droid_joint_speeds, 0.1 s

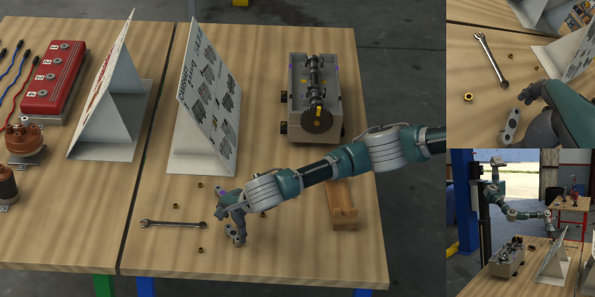R joints 55 24 -58 65 17 -88 88, 681 -218 47, 0 -1 -100, 56 -83 1, 77, tips 15 2 125, 23 94 126, 6 94 126, -10 40 65, -21 39 59. Torso joints 752. Base. Camera 628 987 1308, 5 -77 -64, -100 -6 0

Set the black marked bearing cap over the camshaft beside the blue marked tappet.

[-0.06, -0.07, -0.01, -0.17, -0.06, 0.16, 0.03, 0.15, 0.000, 0.000, 0.000, 0.000, 0.000, 0.000, 0.000, 0.000, 0.000, 0.000, 0.000, 0.000, 0.000, 0.000, 0.000, 0.000, 0.000, 0.000, 0.00]
